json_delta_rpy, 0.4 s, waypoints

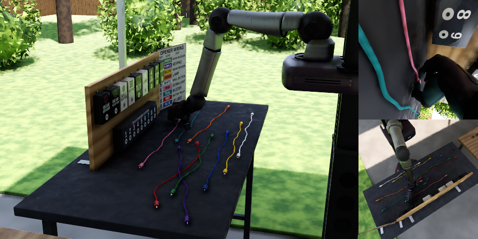R 617 -254 3, 0 -78 -63, 100 0 0, 1, tips 18 34 106, 19 56 108, 6 44 68, -10 40 60, -21 39 55. Base. Camera 82 1642 645, 26 -92 -31, -96 -27 0

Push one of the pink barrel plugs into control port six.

{"arm": {"position": {"x": -1.4, "y": -0.5, "z": 8.1}, "rotation": {"roll": 0.0, "pitch": 0.1, "yaw": 2.0}, "grip": 0.00, "thumb": {"thumb_x": 2.0, "thumb_y": 16.5, "thumb_z": -10.2}, "index": {"index_x": 4.0, "index_y": -18.4, "index_z": -12.6}, "middle": {"middle_x": 0.0, "middle_y": 0.0, "middle_z": -4.0}, "ring": {"ring_x": 0.0, "ring_y": 1.0, "ring_z": -2.9}, "little": {"little_x": -0.3, "little_y": 1.0, "little_z": -2.6}}, "base": {"forward": -0.1, "left": -0.1, "turn_left": 0.0}}
